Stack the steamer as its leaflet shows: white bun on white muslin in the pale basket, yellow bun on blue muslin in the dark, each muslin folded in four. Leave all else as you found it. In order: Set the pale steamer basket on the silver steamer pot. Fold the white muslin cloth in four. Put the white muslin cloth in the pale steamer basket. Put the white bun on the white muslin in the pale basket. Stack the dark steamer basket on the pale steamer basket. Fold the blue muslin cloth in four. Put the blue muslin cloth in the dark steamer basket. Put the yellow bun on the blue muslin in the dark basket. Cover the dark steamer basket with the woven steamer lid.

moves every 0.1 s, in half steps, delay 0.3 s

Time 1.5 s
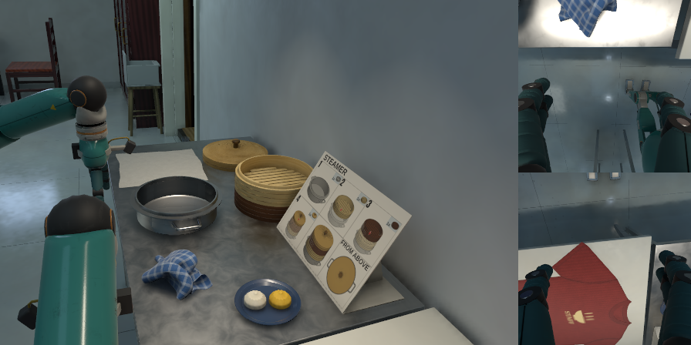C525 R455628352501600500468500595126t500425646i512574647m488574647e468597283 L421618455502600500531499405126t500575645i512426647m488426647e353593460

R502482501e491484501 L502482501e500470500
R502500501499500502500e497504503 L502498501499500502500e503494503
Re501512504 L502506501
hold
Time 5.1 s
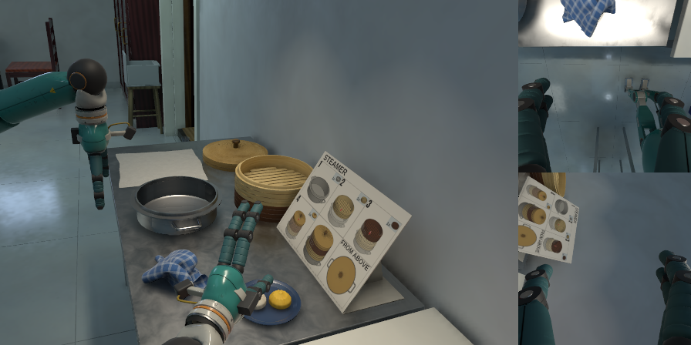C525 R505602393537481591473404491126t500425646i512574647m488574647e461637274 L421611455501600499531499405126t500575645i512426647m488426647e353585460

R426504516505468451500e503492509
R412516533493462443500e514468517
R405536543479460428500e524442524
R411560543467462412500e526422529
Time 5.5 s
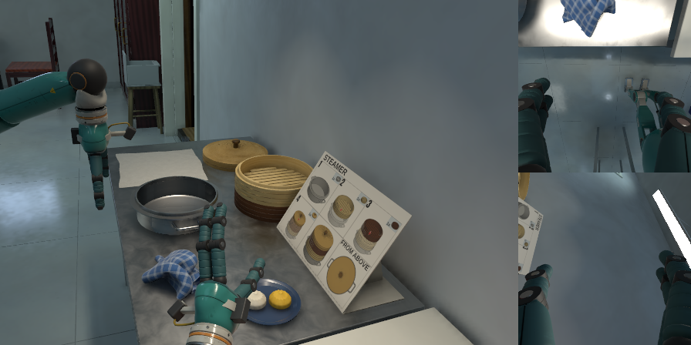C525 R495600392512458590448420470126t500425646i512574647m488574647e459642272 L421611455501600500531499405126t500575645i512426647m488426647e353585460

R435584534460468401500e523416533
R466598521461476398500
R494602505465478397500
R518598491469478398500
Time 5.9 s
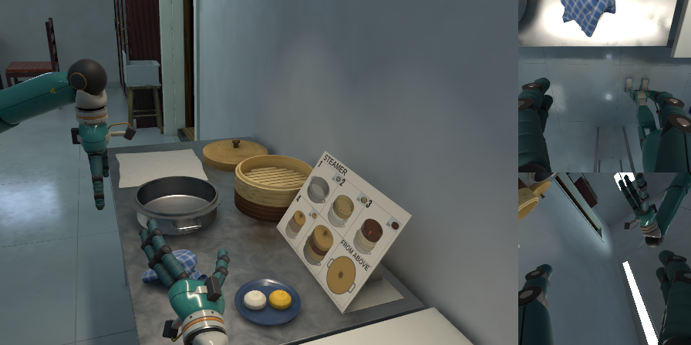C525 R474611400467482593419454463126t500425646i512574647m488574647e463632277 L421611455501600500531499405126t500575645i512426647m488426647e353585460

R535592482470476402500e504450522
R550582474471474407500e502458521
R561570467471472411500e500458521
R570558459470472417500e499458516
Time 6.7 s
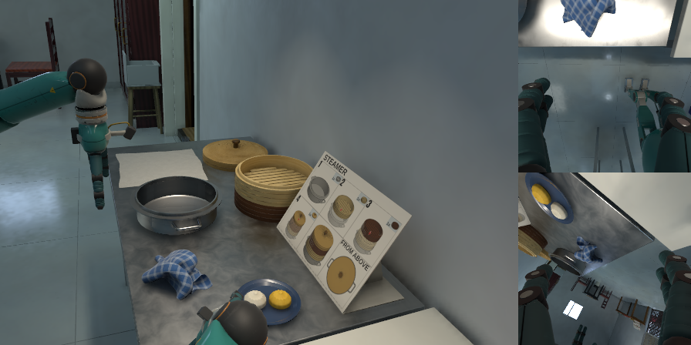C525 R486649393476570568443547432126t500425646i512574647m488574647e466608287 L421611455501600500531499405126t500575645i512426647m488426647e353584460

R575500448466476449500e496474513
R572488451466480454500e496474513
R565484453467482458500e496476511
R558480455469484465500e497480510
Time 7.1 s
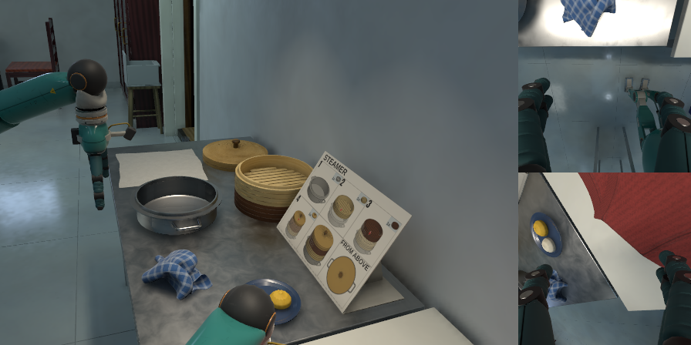C525 R507655380508590543489543411126t500425646i512574647m488574647e465601290 L421611455501600500531499405126t500575645i512426647m488426647e353585460

R552476462472486470500e495482509
R544476466475490473500e496484507
R536478472479492479500
R528480477484494484500
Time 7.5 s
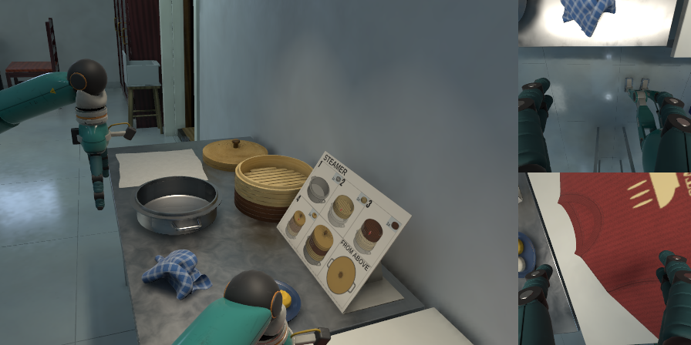C525 R522651370531592523512521403126t500425646i512574647m488574647e464596292 L421611455501600500530499405126t500575645i512426647m488426647e353585460

R520486483487496488500
R514490488490496491500
R508494494
hold
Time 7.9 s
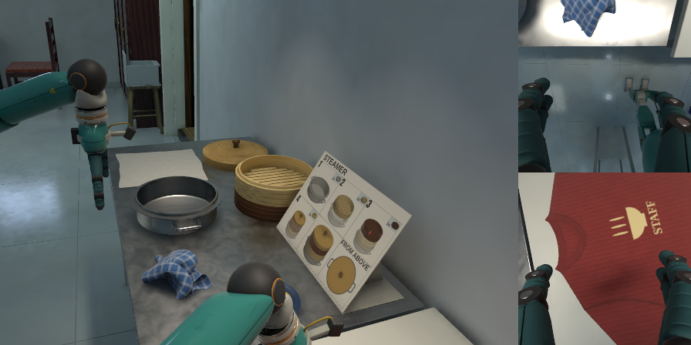C525 R530646364543589512520504402126t500425646i512574647m488574647e464593294 L421611455501600500531499405126t500575645i512426647m488426647e353584460

hold
hold
Rt500506500i500494500m500494500 L516504495501500498500t500494500i500506500m500506500
Rt500512500i500488500m500488500 L537510491502502494500t500488500i500512500m500512500
Rt500511500i500489500m500489500 L559518485502502492500t500488500i500512500m500512500
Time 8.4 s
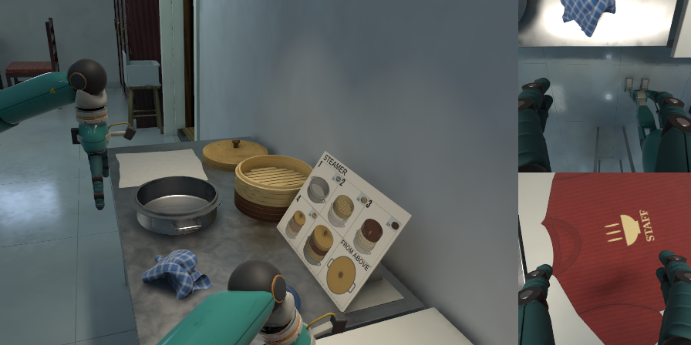C525 R531645362546588510521500402126t500425646i512574647m488574647e463592294 L421611455501600500531499405126t500575645i512426647m488426647e353584460

Rt500509499i500490499m500489499 L573522481503502490500t500490500i500511500m500511500
Rt500507500i500489500m500489500 L589526478502502486500t500493500i500511500m500511500
Rt500506500i500489500m500489500 L598530474503502484500t500495500i500511500m500511500
Rt500506500i500488500m500488500 L603530472505504485500t500495500i500511500m500511500
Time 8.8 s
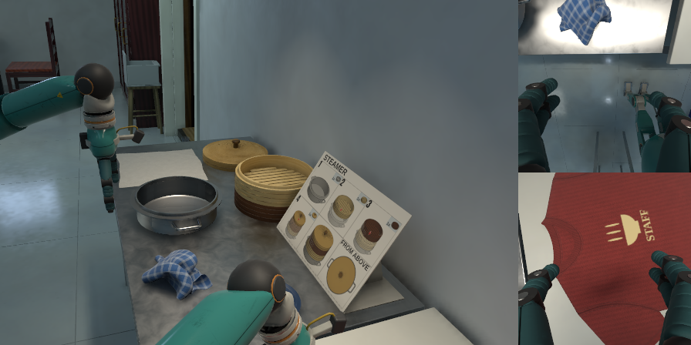C525 R531645362546588510521500402111t500435646i512563647m488563647e463592294 L429613453504600501530499405110t500564646i512437647m488437647e359586460

Rt500507500i500489500m500489500 L606530470505504483500t500494500i500511500m500511500
Rt500507500i500489500m500489500 L605530472505504483500t500492500i500511500m500511500
Rt500508500i500488500m500488500 L603532472505504485500t500492500i500511500m500511500
Rt500509500i500489500m500489500 L603530472505502483500t500491500i500511500m500511500
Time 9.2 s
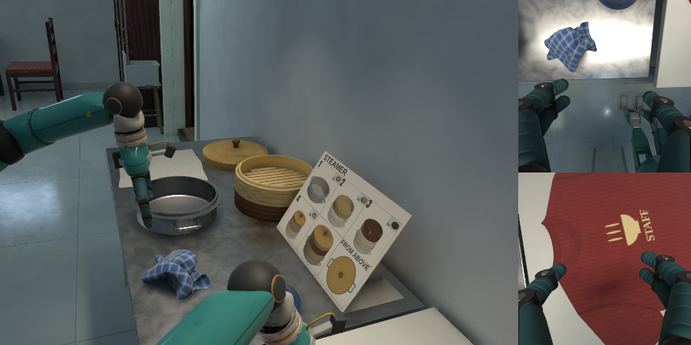C525 R531645362546588510521500402090t500444646i512550647m488550647e463592294 L450620448514599503528499404090t500557646i512450647m488450647e374592458

Rt500509500i500495500m500495500 L605530472505502483500t500491500i500505500m500505500
Rt500509500i500496500m500496500 L605530472505504483500t500491500i500505500m500505500
Rt500509500 L603532474505504483500t500491500
Rt500502499i500496499m500496499 L603530474505502483500t500498499i500503499m500503499
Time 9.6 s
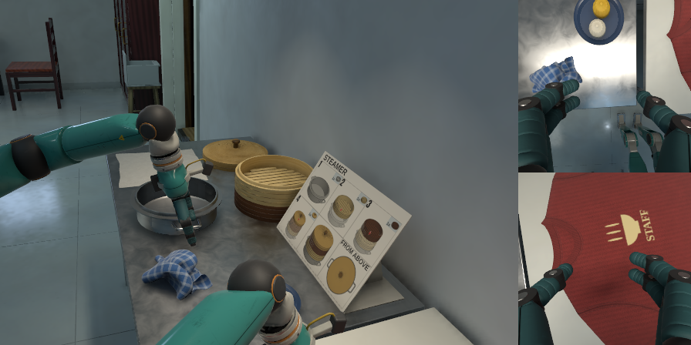C525 R531645362546588510521500402067t500453646i512537647m488536647e463592294 L474626442525597506525499403068t500547646i512463647m488463647e390597452

Rt500511498i500489498m500489498 L601530473505502485500t500489498i500510498m500510498
Rt500502500i500499500m500499500 L589526478504502487500t500498500i500502500m500502500
Rt500512498i500494499m500494499 L575522482504502487500t500489498i500507499m500507499
Rt500499501i500505501m500505501 L554516488504502489500t500500501i500496501m500496501
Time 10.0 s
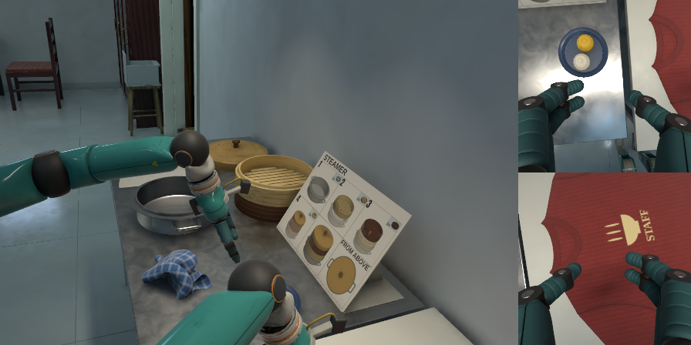C525 R531645362546588510521500402053t500462646i512533647m488533647e463592294 L497633436537593508523499403053t500538646i512467647m488467647e405601442

L536510492
Rt500496501 L518504497501500496500t500504501
L506502500t500502500
hold
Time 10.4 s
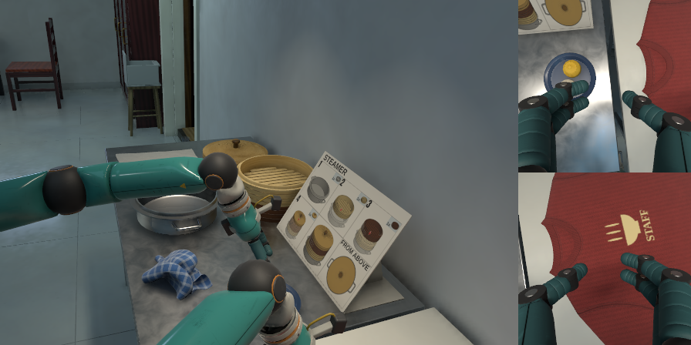C525 R531645362546588510521500402040t500471644i512528646m488527646e463592294 L514638431544589510521500402040t500530645i512473646m488473646e415602431

Li500499500m500499500
hold
hold
B500502500
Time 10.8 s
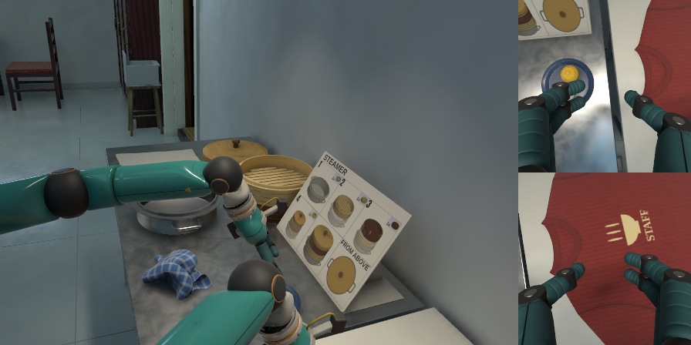C525 R531645362546588510521500402048t500467645i512532647m488532647e463592294 L516639431546588510521500402048t500534646i512468647m488468647e416603429

B500504499
B500505499
B501506499
B501507499
B501509498
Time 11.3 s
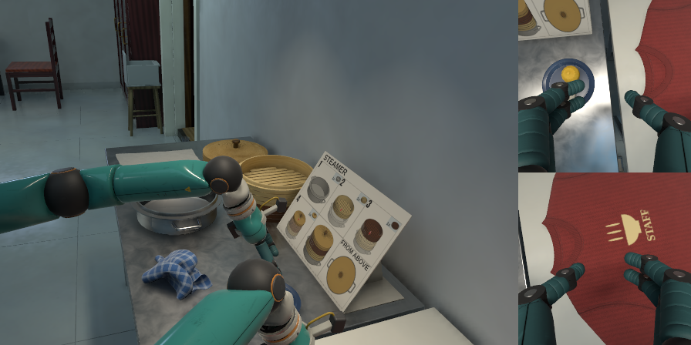C525 R531645363546588510521500402048t500467645i512532647m488532647e463592295 L516639432546588510521500402049t500534646i512468647m488468647e416603429

B501510498
B501511498
B501512498
B501514497
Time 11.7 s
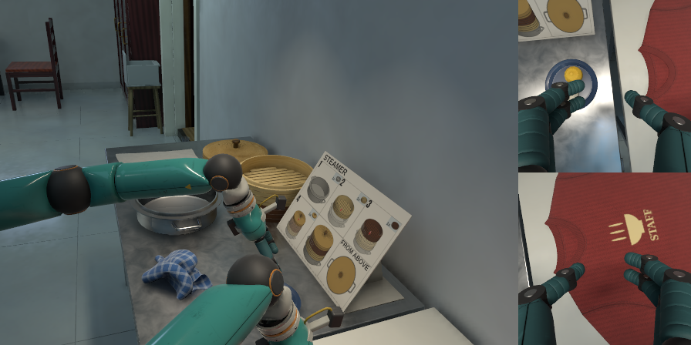C525 R531645366546588510521500402048t500467645i512532647m488532647e462592297 L516639434546588510521500402049t500534646i512468647m488468647e416603432

R500500500 B501515497
B501517497
B501518496
B502519496
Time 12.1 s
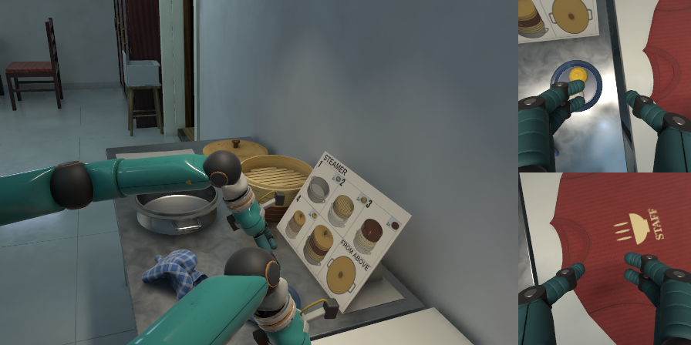C525 R530645370546588510520501402048t500467645i512532647m488532647e461592302 L516639439546588510520500402049t500534646i512468647m488468647e416603437

B502520496
B502521496
B502522496
B502523496
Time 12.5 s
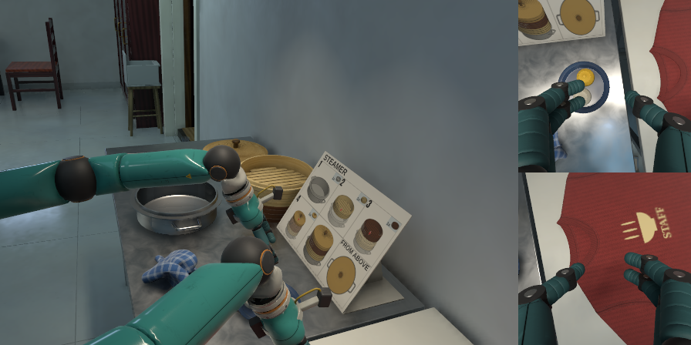C525 R528645376546588509519500402048t500467645i512532647m488532647e459592308 L515638445546588509519500402049t500534646i512468647m488468647e415603444

B502525495
B502526495
B502527495
B502527495
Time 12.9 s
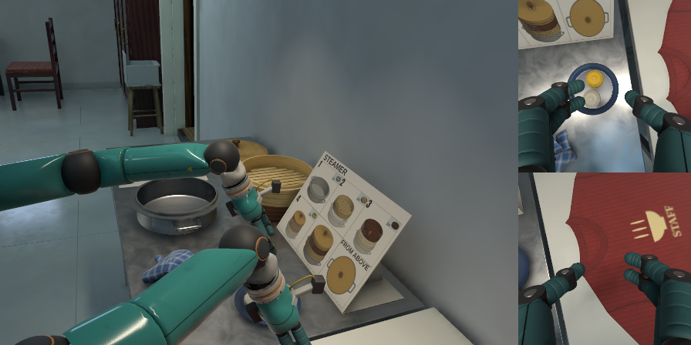C525 R527645382546588509518500402048t500467645i512532647m488532647e457592316 L514639451546588509518500402049t500534646i512468647m488468647e414603453

B502528494
B503529494
B503531494
B503532494
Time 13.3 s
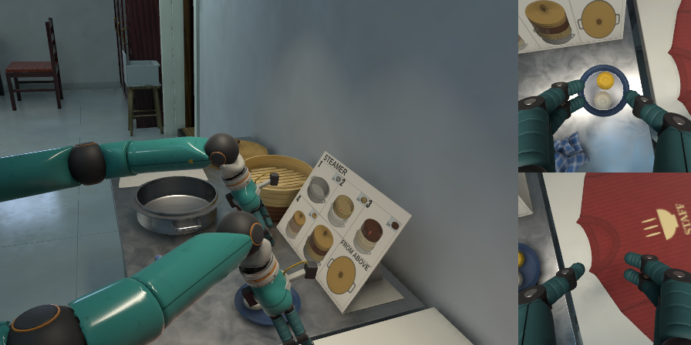C525 R525645392546588508516500401048t500467645i512532647m488532647e454592326 L514639461546588508516500401049t500534646i512468647m488468647e414603463

B503532494
B503533494
B502534493
B502534493
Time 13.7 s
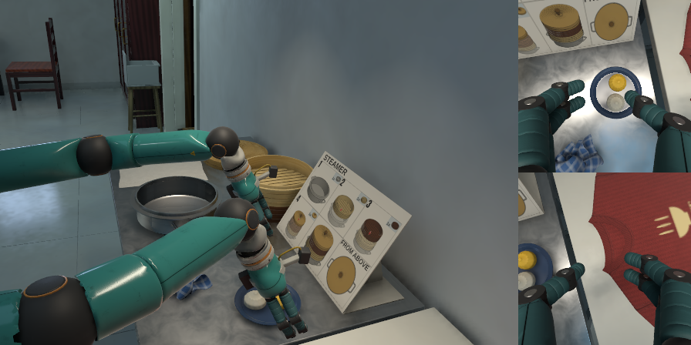C525 R523645402546588507514500401048t500467645i512532647m488532647e451592337 L513639472546588507514500401049t500534646i512468647m488468647e414603475

B503535493
B504536493
B503537493
B503537493
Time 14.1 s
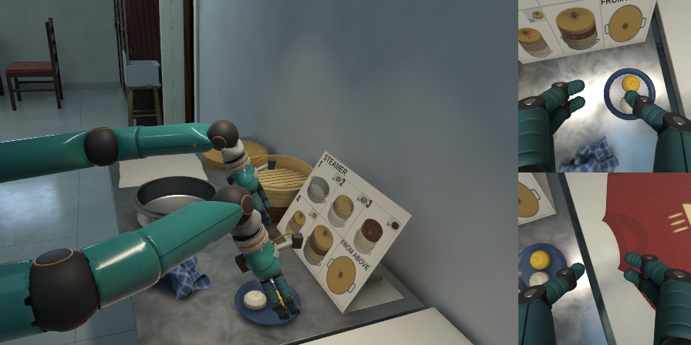C525 R521645414546588506512500401048t500467645i512532647m488532647e448592350 L513639483546588506512500401049t500534646i512468647m488468647e413603489

B503537493
B503538492
B504539492
B504539493
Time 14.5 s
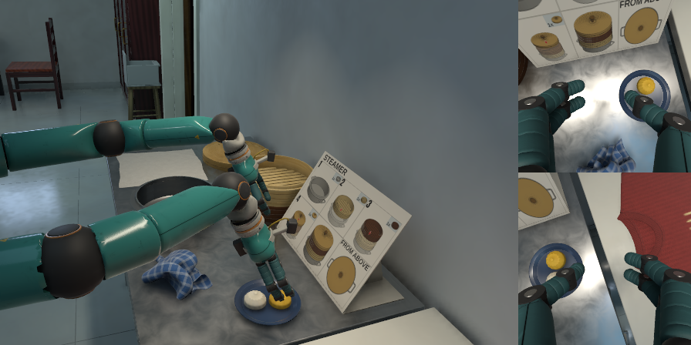C525 R520645426547588505510500400048t500467645i512532647m488532647e445592364 L513639496547588505510500400049t500534646i512468647m488468647e413603503

B503539493
B503540492
B503540492
B504540492
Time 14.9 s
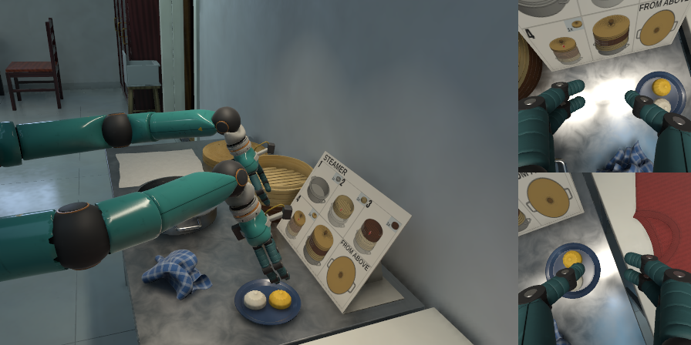C525 R518645439547588504508500400048t500467645i512532647m488532647e442592378 L513639509547588504508500400049t500534646i512468647m488468647e414603518

B504540492
B504540492
B503541492
B503541492
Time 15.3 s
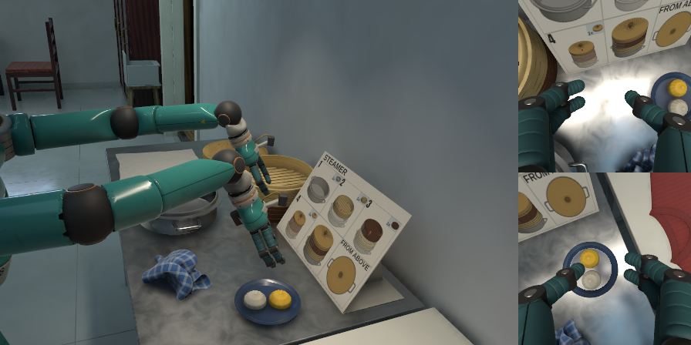C525 R517645452547588503505500400048t500467645i512532647m488532647e439592393 L514639522547588503505500400049t500534646i512468647m488468647e414603534

B503541492
B504540493
B504540492
B503540492
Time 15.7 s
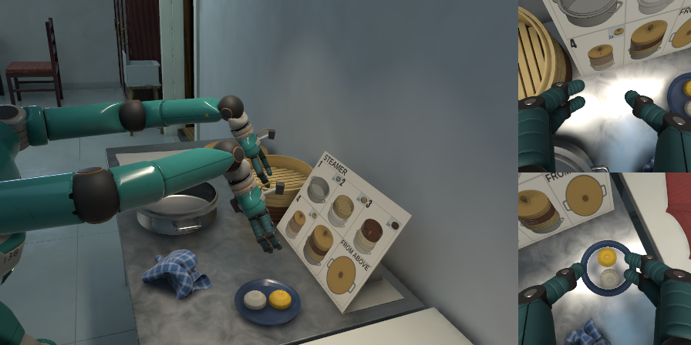C525 R516645466547588502503500400048t500467645i512532647m488532647e437592409 L514638536547588501503500400049t500534646i512468647m488468647e416603550

B503540492
B504540493
B504540492
B503540492
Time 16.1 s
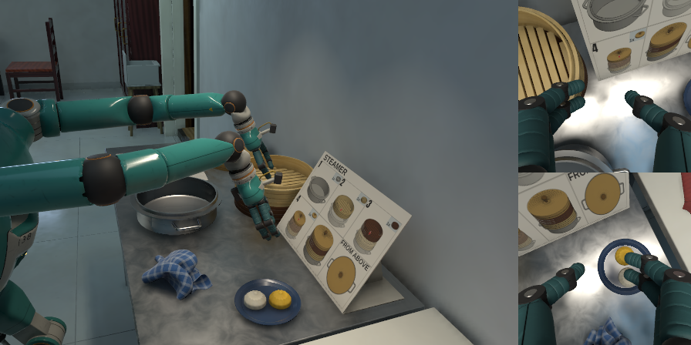C525 R516645479547588500500500400048t500467645i512532647m488532647e435592424 L516639549547588500500500400049t500534646i512468647m488468647e417603566

B503539492
B503539493
B503538493
B503537493
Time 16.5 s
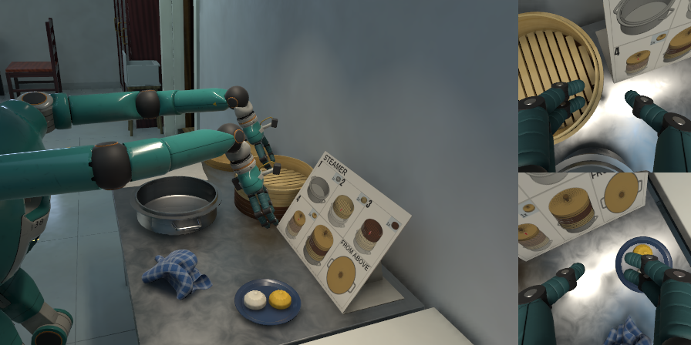C525 R516645492547588499498500400048t500467645i512532647m488532647e434592440 L517639562547588499498500400049t500534646i512468647m488468647e419603582

B504537493
B504537493
B503536493
B503535493
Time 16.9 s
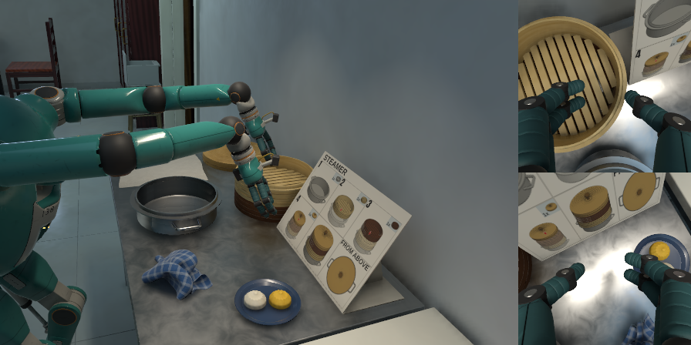C525 R516645504547588498496500400048t500467645i512532647m488532647e432592454 L518639574547588498496500400049t500534646i512468647m488468647e421603597

B503535493
B503534493
B503533493
B502533494
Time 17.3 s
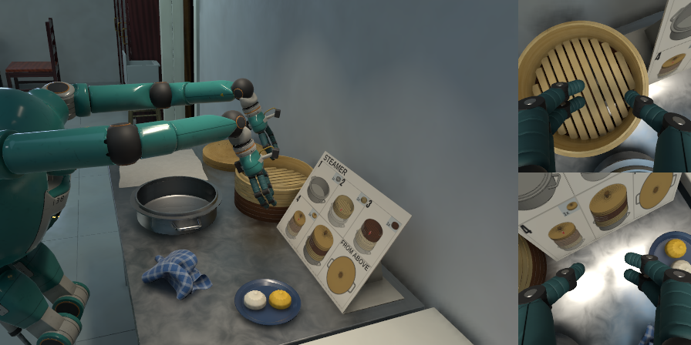C525 R516645517547588497493500400048t500467645i512532647m488532647e432592468 L521639587547588497493500400049t500534646i512468647m488468647e424603611

B502532494
B503531494
B503530494
B502528494
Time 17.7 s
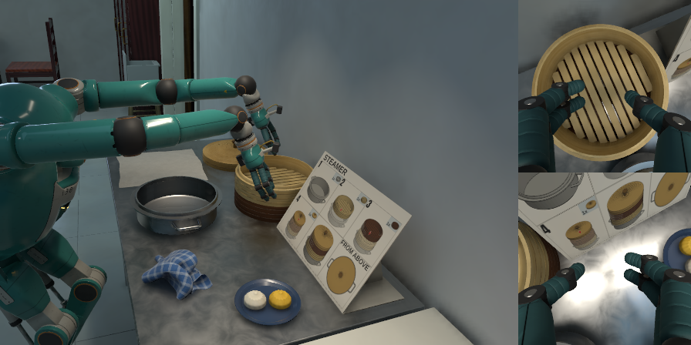C525 R517645528547588496491500400048t500467645i512532647m488532647e431592481 L523639598547588496491500400049t500534646i512468647m488468647e426603624

B502527495
B502527495
B502526495
B502525495
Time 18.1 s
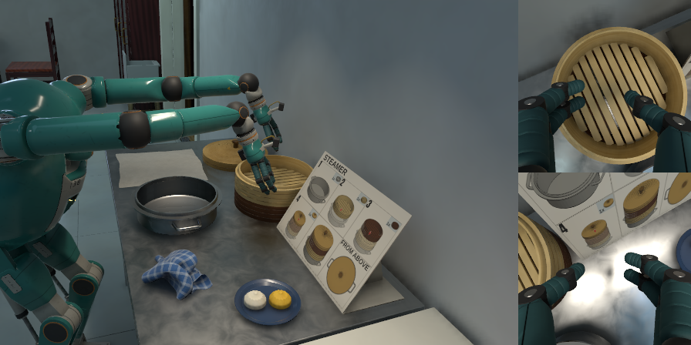C525 R517645538547588495489500401048t500467645i512532647m488532647e431592493 L525639608546588495490500401049t500534646i512468647m488468647e429603636

B502524496
B502523496
B502521496
B502520496
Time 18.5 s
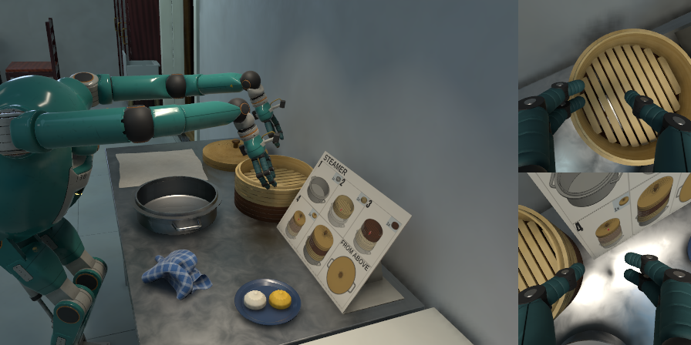C525 R518645547547588495488500401048t500467645i512532647m488532647e431592503 L526639616546588495488500401049t500534646i512468647m488468647e431603646

B502519496
B502518496
B501517497
B501516497
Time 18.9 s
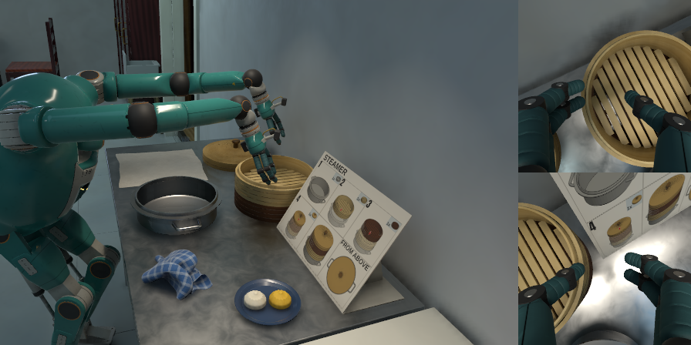C525 R519645554546588494487500401048t500467645i512532647m488532647e432592511 L528639623546588494487500401049t500534646i512468647m488468647e433603654

B501514497
B501513497
B501511498
B501510498
